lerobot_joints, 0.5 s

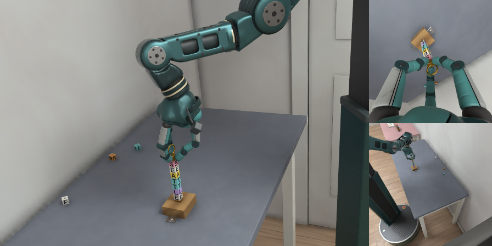R joints -101 42 46 11 -111 27, -17 498 158, 7 25 -97, 24 94 26, 11, tips 0 -13 152, 12 7 152, -13 7 152. Torso joints 839. Camera -872 530 644, 90 -7 -43, -14 -98 -12
{"j1.pos": -100.8, "j2.pos": 42.0, "j3.pos": 46.1, "j4.pos": 10.8, "j5.pos": -110.6, "j6.pos": 27.2, "grip.pos": 7, "thumb_x.pos": 0.0, "thumb_y.pos": -13.4, "thumb_z.pos": 152.0, "index_x.pos": 11.5, "index_y.pos": 6.7, "index_z.pos": 152.2, "middle_x.pos": -12.7, "middle_y.pos": 7.3, "middle_z.pos": 152.0, "t1.pos": 838.9}

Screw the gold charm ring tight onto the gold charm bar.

{"j1.pos": -100.1, "j2.pos": 39.9, "j3.pos": 50.4, "j4.pos": 24.9, "j5.pos": -90.6, "j6.pos": 88.9, "grip.pos": 0, "thumb_x.pos": 0.0, "thumb_y.pos": -5.7, "thumb_z.pos": 148.1, "index_x.pos": 1.3, "index_y.pos": 0.8, "index_z.pos": 146.7, "middle_x.pos": -2.3, "middle_y.pos": 1.4, "middle_z.pos": 146.7, "t1.pos": 839.0}
